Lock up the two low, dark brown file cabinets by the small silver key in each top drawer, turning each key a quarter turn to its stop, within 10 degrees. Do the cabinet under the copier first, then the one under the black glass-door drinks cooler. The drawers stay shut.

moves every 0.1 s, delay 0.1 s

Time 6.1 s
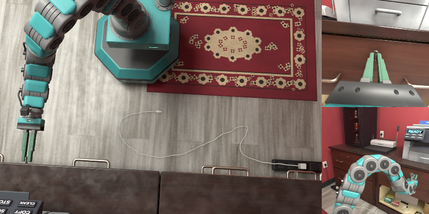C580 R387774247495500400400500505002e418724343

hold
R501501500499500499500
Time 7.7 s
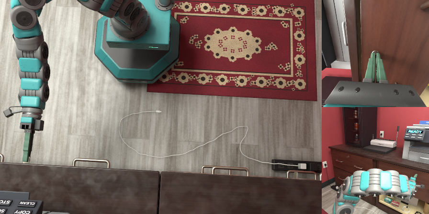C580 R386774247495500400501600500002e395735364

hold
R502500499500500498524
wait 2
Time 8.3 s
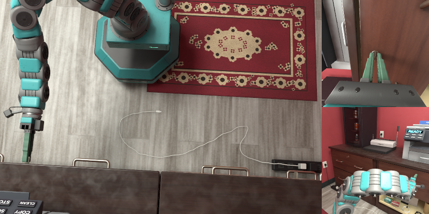C580 R386774247495500400502600500018e395735364

hold
R502499500
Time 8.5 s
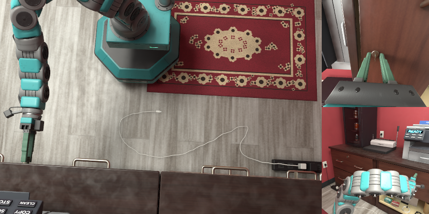C580 R386774247495500400503600500026e395735364

Re492508504
Re490513507
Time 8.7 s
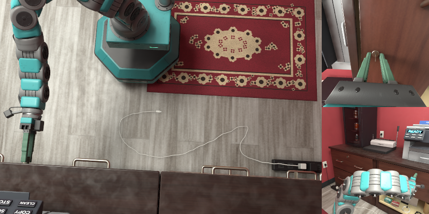C580 R387774247495500400503600500026e395735365

Re490514508
Re491514508
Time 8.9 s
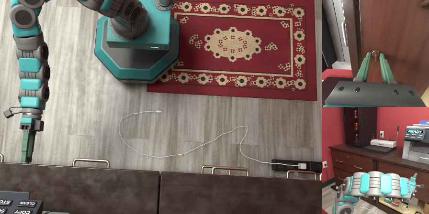C580 R386774247495500400503600500026e394738367

R502500501e492513508
R502501507e493509511
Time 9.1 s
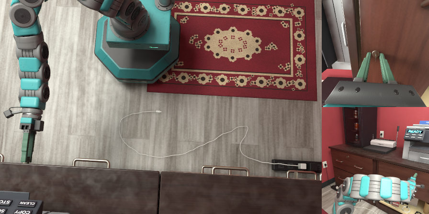C580 R387774247495500400503600500026e393740368

R502501514e493506515
R504500522
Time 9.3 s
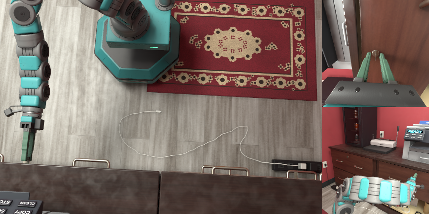C580 R387774250495500400503600500026e392741372

R508500527501498502500
R518498524504494506500
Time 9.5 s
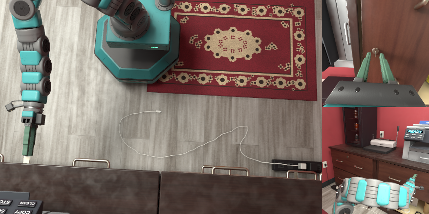C580 R388774256496501400502600501026e392740377

R531496516506490509500
R540495508508487511500
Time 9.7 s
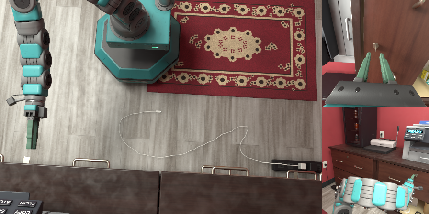C580 R394773260502505400495600505026e395735381

R545495504509487511500e517465493
R549495501510488512500e524463489
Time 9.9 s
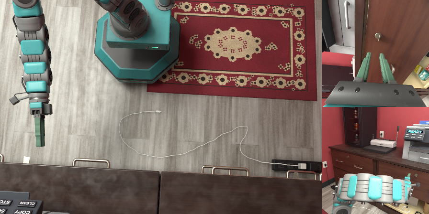C580 R403772261512513401486598511026e399728380

R552495499510489512500e531461485
R553495497510490512500e535462482
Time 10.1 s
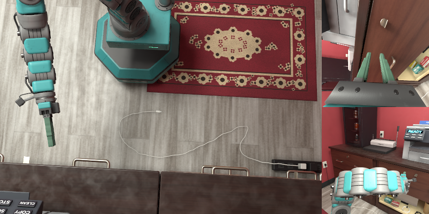C580 R415771261518521404476596517026e407720377

R555495496509491512500
R555496496508493511500
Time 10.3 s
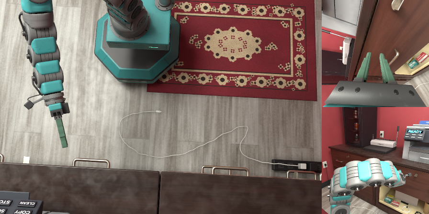C580 R426769260522530407466592521026e416712374

R555497496507494510500
R555497496506494510500e545475484
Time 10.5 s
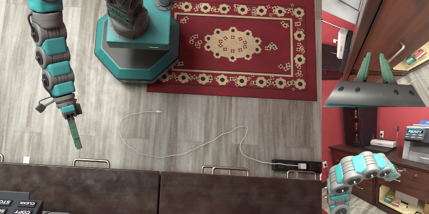C580 R438768259524537410458587525026e425707372

R555500496506495511500
R556501496505496511500
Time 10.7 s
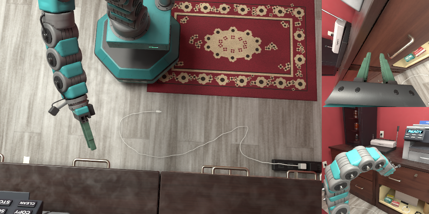C580 R450768259524543413450582527026e436702369

R557501497504496510500
R556504498504496510500e528493493
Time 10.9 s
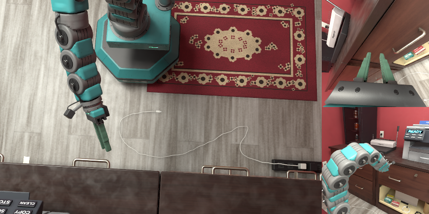C580 R462767258523548415443577528026e447699367

R556503498504496510500e514498494
R553501498503497511500e513498494
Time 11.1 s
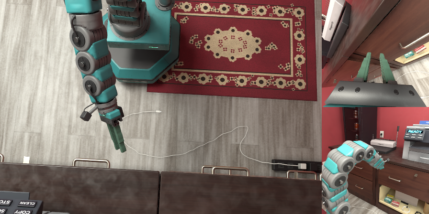C580 R474767257523552418437572528026e454697365

R553500497502497511500e521496493
R555502497501497511500e529496492
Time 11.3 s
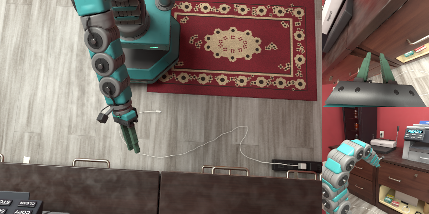C580 R485767257520555419430566527026e462696363

R555502498501497510500e530497493
R553501498500498510500e532498494
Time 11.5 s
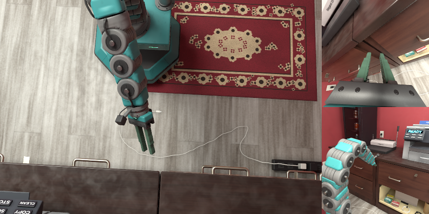C580 R497767256517557420424560526026e472695361

R554501498499499510500
R553501497498499510500
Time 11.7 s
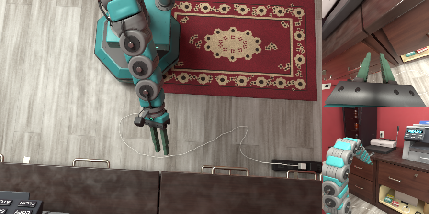C580 R509767256514558420420554525026e482695359

R554501497498499510500
R554502498497499510500
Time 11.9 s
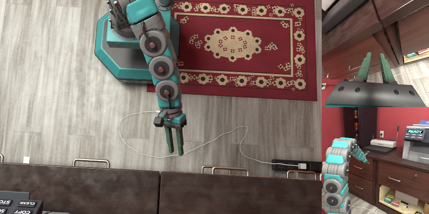C580 R521767255511558419416548524026e492696357

R553501499495500510500
R554501499494500510500
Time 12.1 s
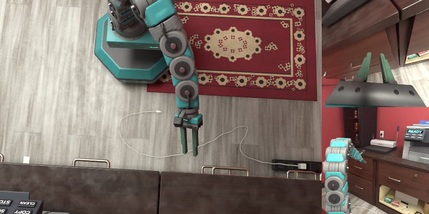C580 R532767255506556418412542522026e504698357

R553503499494499510500
R554502499493499509500
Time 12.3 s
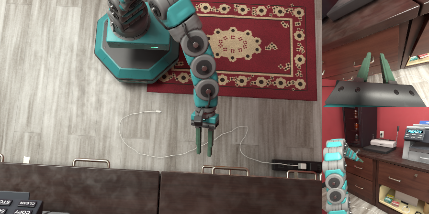C580 R544768254503554416409536520026e516702357

R553503499493499509500
R554503499492499509500
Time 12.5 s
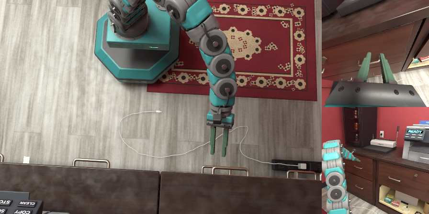C580 R556768254499550413407531518026e527706358

R554503499490500509500
R554504499489499510500
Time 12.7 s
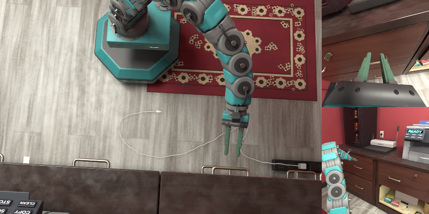C580 R567769254496544410405525517026e539712359

R554504499489498509500
R553506499488498509500
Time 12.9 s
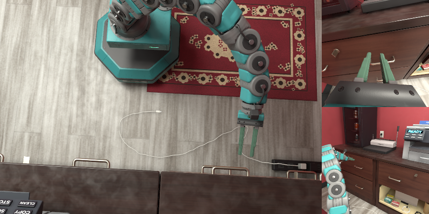C580 R579770254494537407403520514026e549719359

R554505499486498509500
R554505497485498509500
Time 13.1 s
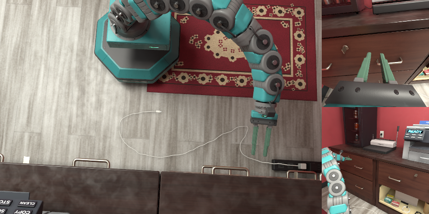C580 R591771254492528404402514512026e559728360

R554507495485497509500
R548507493485497509500e523540491
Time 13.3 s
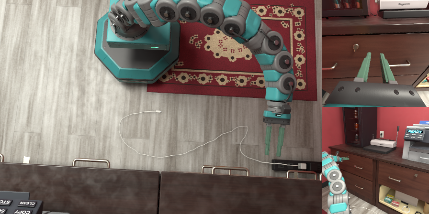C580 R605773253492515402401507509026e567739358

R541506492486497508500e518535489
R531504492488497506500
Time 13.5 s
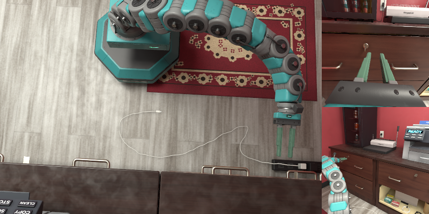C580 R611774252493508401400503507026e572749355

R520503492491498504500
R511500495
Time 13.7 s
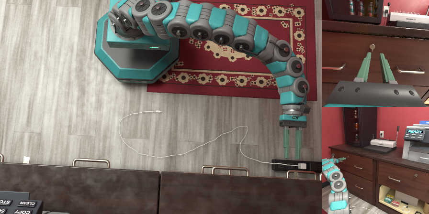C580 R616774251494502400400501506026e575756353

hold
hold
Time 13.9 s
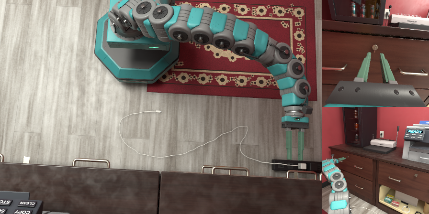C580 R617774250494501400400500506026e575757352

hold
R501500488
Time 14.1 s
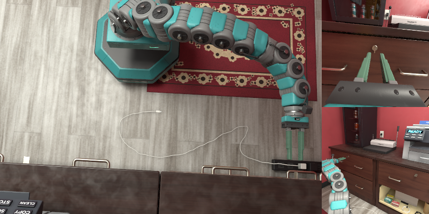C580 R616774250494501400400500506026e575757352

R501500477499499501496
R501501473
